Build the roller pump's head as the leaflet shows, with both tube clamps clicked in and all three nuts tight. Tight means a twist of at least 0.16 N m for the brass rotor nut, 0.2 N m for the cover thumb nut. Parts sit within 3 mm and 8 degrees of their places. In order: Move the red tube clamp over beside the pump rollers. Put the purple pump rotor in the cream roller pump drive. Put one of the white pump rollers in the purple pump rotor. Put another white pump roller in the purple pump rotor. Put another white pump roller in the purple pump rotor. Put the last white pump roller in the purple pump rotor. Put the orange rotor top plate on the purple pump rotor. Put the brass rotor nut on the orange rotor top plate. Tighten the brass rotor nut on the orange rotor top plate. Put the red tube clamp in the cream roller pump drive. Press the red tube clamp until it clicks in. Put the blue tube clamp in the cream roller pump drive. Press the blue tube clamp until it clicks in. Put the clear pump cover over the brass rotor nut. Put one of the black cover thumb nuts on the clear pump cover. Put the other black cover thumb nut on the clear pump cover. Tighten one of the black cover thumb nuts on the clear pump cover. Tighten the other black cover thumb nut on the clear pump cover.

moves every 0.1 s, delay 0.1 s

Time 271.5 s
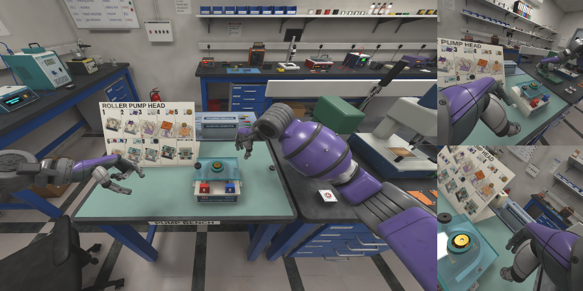C541 R526599352500600500469500595039t515520624i524574626m506574625r490540566e586574280 L438591312568571481474500403026t515481625i515425625m506457574r490459566e373535232 E500541

R546529512500502500500
R546532512
R544531511500502500500
R542530510
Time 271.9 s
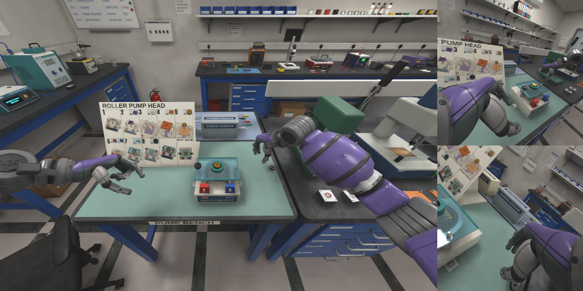C541 R546611357500600499472501596039t515520624i524574626m506574625r490540566e594575273 L438591312568571481474499403026t515481625i515425625m506457574r490459566e373535232 E500541

R539528510501501500500e509499492
R529526507501501500500
R518522504
R507515502
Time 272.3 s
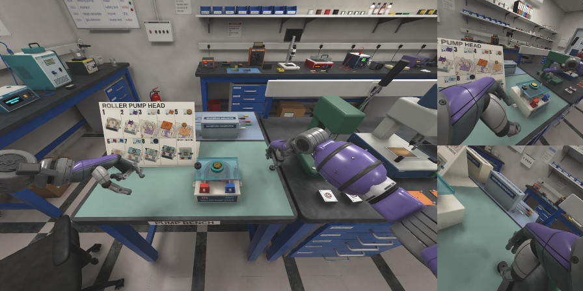C541 R562623361500600500474500596039t515520624i524574626m506574625r490540566e598575269 L438591312568571481474499403026t515481625i515425625m506457574r490459566e373534232 E500541

hold
hold
hold
R499507500
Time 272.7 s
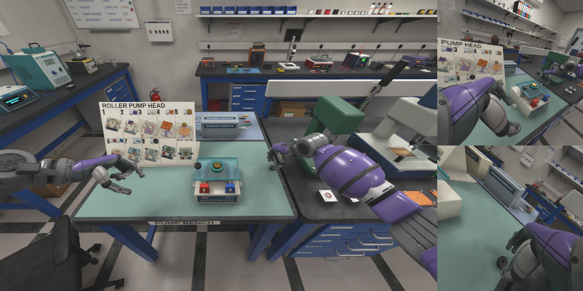C541 R564627362500600500474500596039t515520624i524574626m506574625r490540566e597576269 L438591312568571481474500403026t515481625i515425625m506457574r490459566e373534232 E500541

R498515500t500502501i500496500m500497500
R498517500t500505501i500494500m500495500
R500514500t500505500i500493500m500495500
R500507500t500506500i500493500m500495500
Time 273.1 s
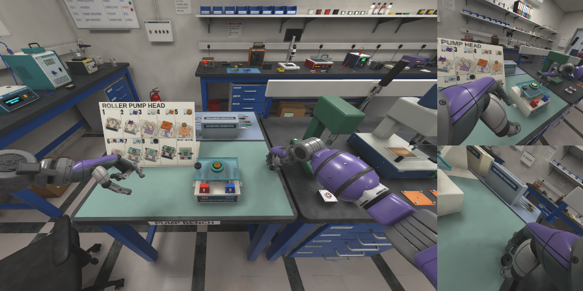C541 R563632362500600500474500596032t515523625i524569626m506571626r490540566e596578269 L438591312568571481474499403026t515481625i515425625m506457574r490459566e373534232 E500541

Rt500506500i500493500m500495500
R500500500t500505500i500493500m500495500
Rt500505500i500493500m500495500
Rt500500499i500498499m500495499
